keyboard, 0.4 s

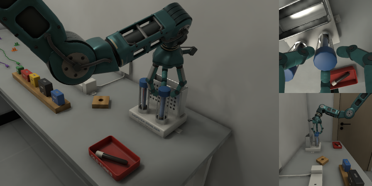R 94 352 620, 0 100 -1, -6 -1 -100, 44, tips 0 -30 153, 27 15 152, -26 15 153. Base. Camera 1352, 2 51 86, 100 -4 0

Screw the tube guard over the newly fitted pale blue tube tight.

> w1 q47 z8 thumb 0 0 1
